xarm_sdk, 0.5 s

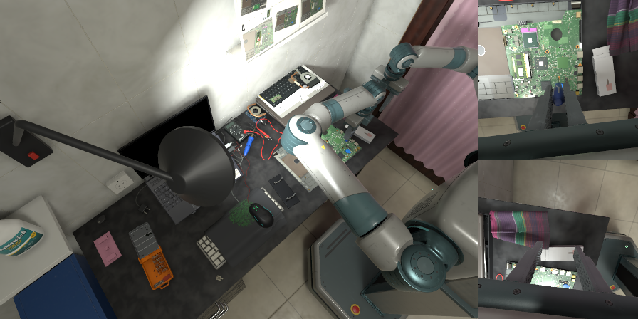R 497 -349 148, 0 0 -100, -100 1 0, 61. L 475 -158 120, 0 0 -100, 5 -100 0, 20. Base. Camera 252 577 1131, 39 -27 -88, -65 -76 -5
right.set_servo_cartesian([497.1, -348.7, 147.7, 180.0, 0.2, -90.5])
right.set_gripper_position(402)
left.set_servo_cartesian([475.1, -157.9, 119.6, 179.8, 0.0, 3.1])
left.set_gripper_position(131)
base.move(0.0, 0.0, 0.0)

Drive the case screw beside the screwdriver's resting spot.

right.set_servo_cartesian([497.2, -348.6, 147.6, 179.9, 0.2, -90.5])
left.set_servo_cartesian([474.9, -161.0, 116.6, 180.1, 0.1, -67.9])
left.set_gripper_position(0)
